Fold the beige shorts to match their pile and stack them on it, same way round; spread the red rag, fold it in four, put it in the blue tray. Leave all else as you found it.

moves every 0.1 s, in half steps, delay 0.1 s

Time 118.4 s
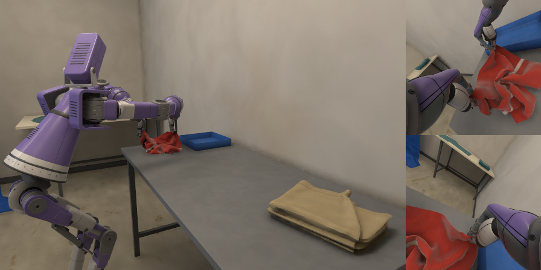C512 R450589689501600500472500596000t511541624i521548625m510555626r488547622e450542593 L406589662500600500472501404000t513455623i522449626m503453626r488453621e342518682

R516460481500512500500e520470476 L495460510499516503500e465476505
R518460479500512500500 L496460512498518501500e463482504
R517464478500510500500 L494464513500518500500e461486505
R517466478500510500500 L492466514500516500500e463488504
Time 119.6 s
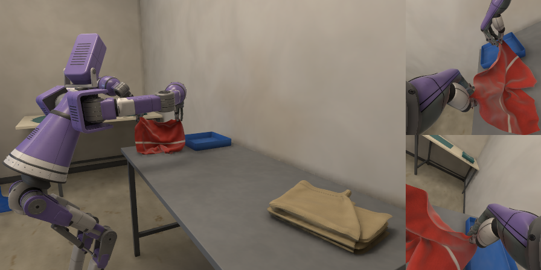C512 R460568676500600499493501600000t511541624i521548625m510555627r488547622e458530579 L402568670500600500442500419000t512455623i522450626m503453626r488453621e320509684

hold
hold
hold
hold
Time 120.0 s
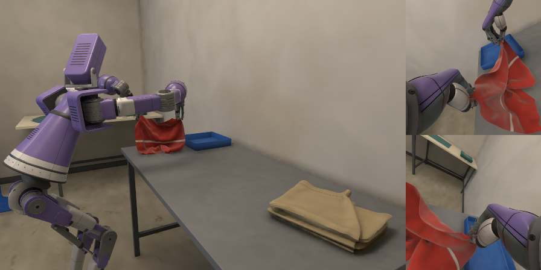C512 R462566675501600499494501600000t511541624i521548625m510555627r488547622e459529578 L402566671500600500440500420000t512455623i522450626m503452626r488453621e319509684

hold
hold
hold
hold
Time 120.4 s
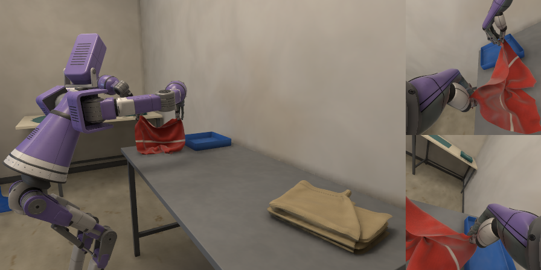C512 R462566675501600499494501600000t511541624i521548625m510555627r488547622e459529578 L402566671500600500440500420000t512455623i522450626m503452626r488453621e319509684

hold
hold
hold
hold
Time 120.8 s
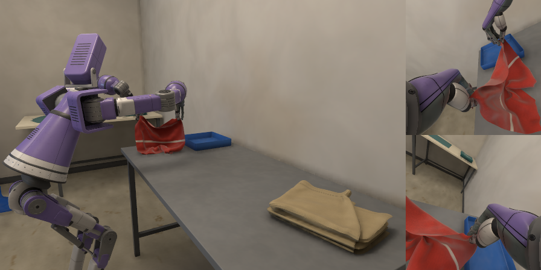C512 R462566675501600499494501600000t511541624i521548625m510555627r488547622e459529578 L402566671500600500440500420000t512455623i522450626m503452626r488453621e319509684

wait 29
R503492493503504501500 L500492504502504499500
R506484487503506501500 L500484507502506499500
R509476480503508501500 L499476510502508499500
R509474480502510499500 L500474512502510499500
R510470478503512501500 L501470513502512496500
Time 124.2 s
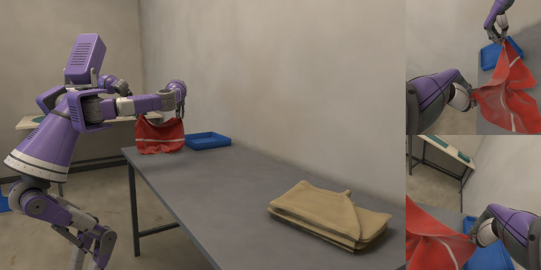C512 R462563672500600501498499600000t511541624i521548625m510555627r488547622e460528575 L402563672500600501437501422000t512455623i522450626m503452626r488453621e317509684

R507468477503512501500 L501468513502512496500
R509466473504512500500e508478467 L501466513502512496500e478488495
R507466474504512500500 L502466515503512498500
R508462471504514500500 L503462517503514498500
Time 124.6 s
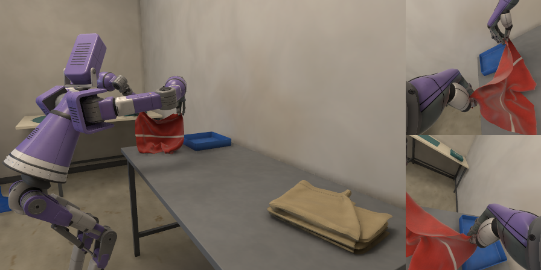C512 R464558668500600503505497600000t511541624i521548625m510555627r488547622e462525569 L402558675503600502432503427000t512455623i522450626m503452626r488453621e312508684

R505462471504516500500 L504462514502516496500e482508502
R505460471504516500500 L505460516502516496500e489516505
R505458471503514501500 L505460516502514496500
R505458471504514500500 L507460515503514498500
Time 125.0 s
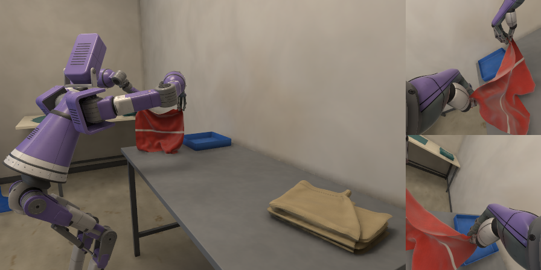C512 R466549662502600507517493598000t510542624i521548625m510555627r488547622e463521562 L403549678505600504424507436000t512455623i522450626m503452626r488453621e309508684

R504458469504516500500 L508458514502512496500
R502460468504516500500 L508458514502512496500
R501458471504514500500 L508460514502510496500
R500460469503514498500 L509460515504510495500
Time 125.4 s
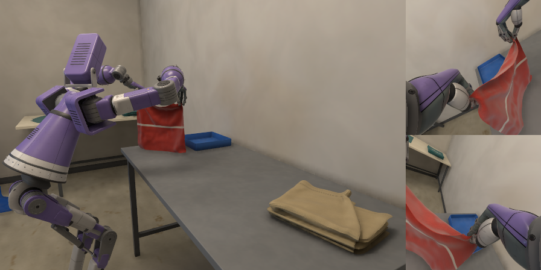C512 R466540655503599510527490596000t510542624i521548625m510555627r488547622e463518556 L405540681508600505418510443000t512454623i522450626m503452626r488453621e308508683

R496462472503514498500 L511462514504508495500
R495462470503514498500 L513460513502508496500
R495462473503514498500e495478477 L512462511502508496500
R493464474502512499500t510539477 L512466511502508496500
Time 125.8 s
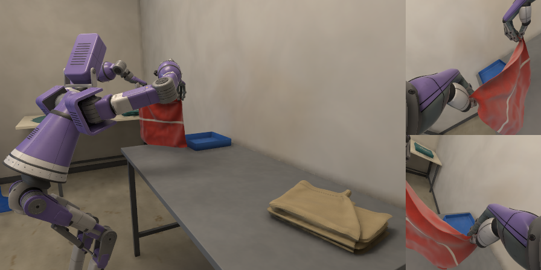C512 R466532649505599512537486592000t510542624i521548625m510555627r488547622e463515551 L407532684511599507415513449000t512454623i522450626m503452626r488453621e309507683

R492466476503512501500 L512468511502508496500
R493470478503510501500 L512470511501506497500
R493472478502510499500 L511472510501506497500
R493476481502508499500 L510476508502506496500
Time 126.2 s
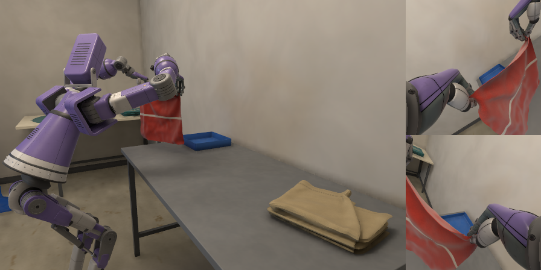C512 R465526645507599514544485589000t510542624i521548624m510555627r488547622e462511547 L409526686514599507413516453000t512454622i522450626m503452626r488453621e311506683

R495480484502508499500 L509480506e511504503
R496488490 L505488504502502499500e509508504
Le504506502
R500500500500500500500
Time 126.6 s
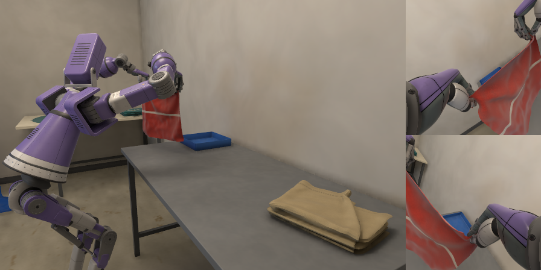C512 R464521641508599515549483586000t510542623i521548624m510555627r488547622e462509546 L411521688516598508412518456000t512454622i522450626m503452626r488453621e313506683

hold
hold
hold
hold
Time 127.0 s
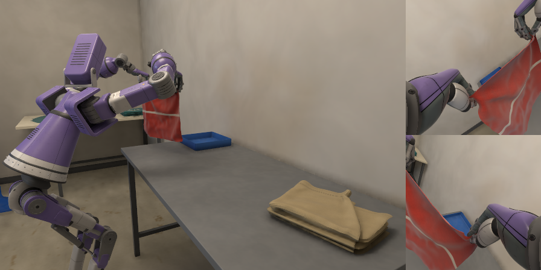C512 R464521641508599515549483586000t510542623i521548624m510555627r488547622e462510546 L411521688516598508412518456000t512454622i522450626m503452626r488453621e313506683

hold
hold
hold
hold
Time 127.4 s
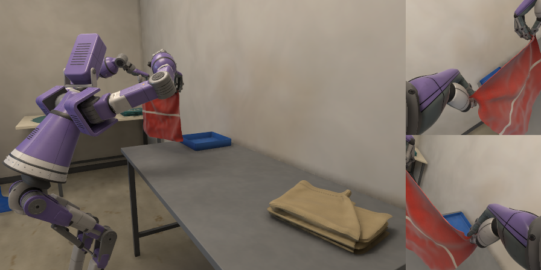C512 R464521641508599515549483586000t510542623i521548624m510555627r488547622e462510546 L411521688516598508412518456000t512454622i522450626m503452626r488453621e313506683

hold
hold
hold
hold
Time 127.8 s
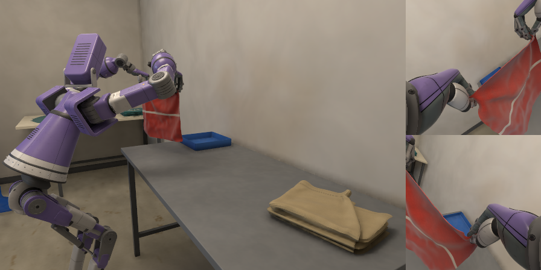C512 R464521641508599515549483586000t510542623i521548624m510555627r488547622e462510546 L411521688516598508412518456000t512454622i522450626m503452626r488453621e313506683

hold
hold
hold
hold
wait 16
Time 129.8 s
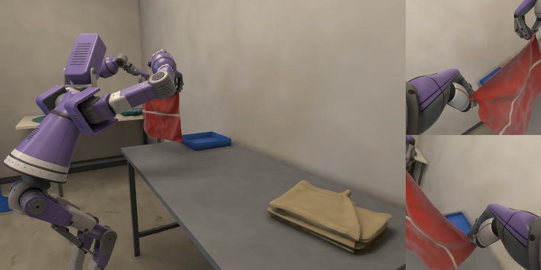C512 R464521641508599515549483586000t510542623i521547624m510555627r488547622e462510546 L411521688516598508412518456000t512454622i522450626m503452626r488453621e313506683

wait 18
B500498499
B500494496
B499490493
B498485490
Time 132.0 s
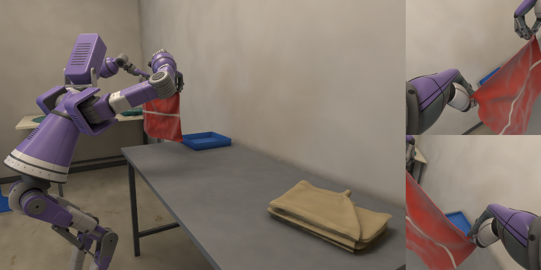C512 R465521640508599515549483585000t509542623i521547624m510555627r488547622e462510545 L413521687516598508412518457000t512454622i522450626m503452626r488453621e314506682

B498481488
B498478485
B498474483
B497471481
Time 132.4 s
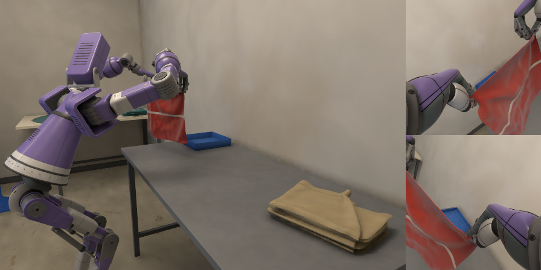C512 R472521630509599515552483584000t509542623i521547624m510555627r488547622e466510535 L421521679516598507410518460000t512454622i522450626m503452626r488453621e323506678

B497468479
B496466477
B496464476
B496462475
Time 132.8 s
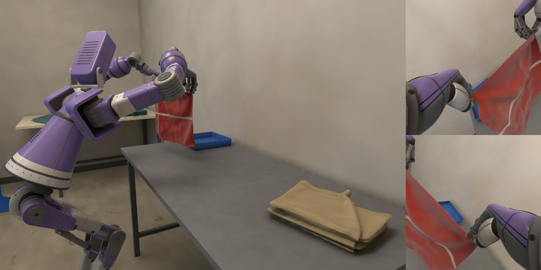C512 R485521612510599514557483580000t509542623i521547624m510555627r488547622e473510517 L437521664517598506408518465000t512454622i522450626m503452626r488453621e339506669

B496461474
B496460473
B496460473
B496460473
